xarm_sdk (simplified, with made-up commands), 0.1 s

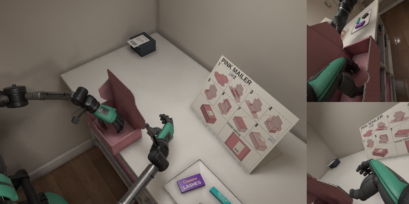R 694 -163 927, 9 92 -38, 100 -8 4, 57, tips 15 11 125, 21 83 126, 4 83 125, -13 83 122, -28 85 110. L 563 -5 819, 10 1 -100, -59 81 -5, 49, tips 14 -15 125, 21 -79 125, 4 -78 125, -12 -79 122, -28 -81 110. Base. Camera 288 -713 1820, 39 54 -75, 79 -61 -2
right.set_servo_cartesian([694.2, -162.6, 927.3, 173.7, -67.4, 91.5])
right.set_gripper_position(501)
right.move_thumb(15.2, 11.4, 124.6)
right.move_index(21.0, 83.3, 125.7)
right.move_middle(3.8, 82.7, 125.1)
right.move_ring(-12.8, 83.2, 121.6)
right.move_little(-27.9, 85.3, 109.6)
left.set_servo_cartesian([562.8, -4.8, 819.4, -177.2, 4.9, -143.6])
left.set_gripper_position(430)
left.move_thumb(14.1, -15.1, 124.6)
left.move_index(21.2, -79.0, 125.5)
left.move_middle(4.4, -78.4, 125.0)
left.move_ring(-12.4, -79.3, 121.6)
left.move_little(-27.9, -80.8, 109.6)
base.move(0.0, 0.0, 0.0)

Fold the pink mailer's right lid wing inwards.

right.set_servo_cartesian([672.6, -158.2, 918.7, 177.9, -67.3, 90.9])
right.set_gripper_position(506)
right.move_thumb(14.7, 10.6, 124.9)
right.move_index(21.1, 83.3, 125.7)
right.move_middle(3.8, 82.0, 125.1)
right.move_ring(-12.7, 82.5, 121.6)
left.set_servo_cartesian([562.5, -3.2, 801.8, -176.6, 4.4, -143.5])
left.set_gripper_position(429)
left.move_thumb(19.9, -15.2, 125.6)
left.move_middle(4.3, -78.3, 124.9)
left.move_ring(-12.4, -79.2, 121.6)
left.move_little(-28.0, -80.8, 109.6)
base.move(-0.1, 0.0, 0.0)
